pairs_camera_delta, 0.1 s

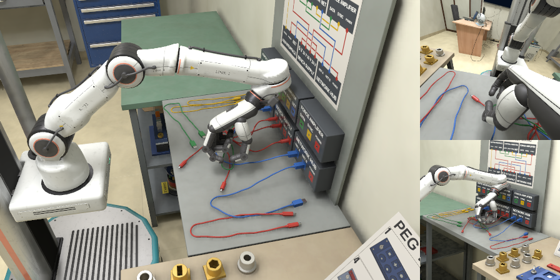R 51 69 1074, 0 96 27, -100 -1 4, 5, tips 24 48 155, 26 86 157, 9 62 105, -14 57 93, -30 55 84. Base. Camera 775, -3 -78 -62

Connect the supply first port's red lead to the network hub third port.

position x=+3 y=+5 z=+1 rotation rx=-0.4 ry=+0.1 rz=-0.5 thumb thumb_x=+0 thumb_y=+0 thumb_z=+0 index index_x=+0 index_y=+0 index_z=+0 middle middle_x=+0 middle_y=+0 middle_z=-1 ring ring_x=+0 ring_y=+0 ring_z=+0 little little_x=+0 little_y=+0 little_z=+0 | base forward=+0 left=+0 turn_left=+0.0
